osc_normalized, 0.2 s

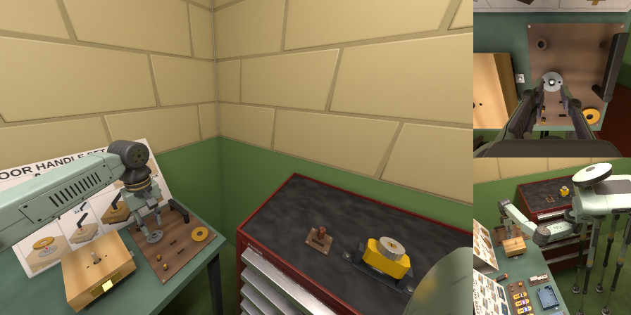R 692 -35 67, 0 0 -100, 25 -97 0, 30. Base. Camera 232 -52 475, 75 -51 -42, -57 -82 0

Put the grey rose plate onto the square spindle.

[0.004, -0.004, -0.031, 0.000, 0.000, 0.000, 0.50, 0.000, 0.000, 0.000]
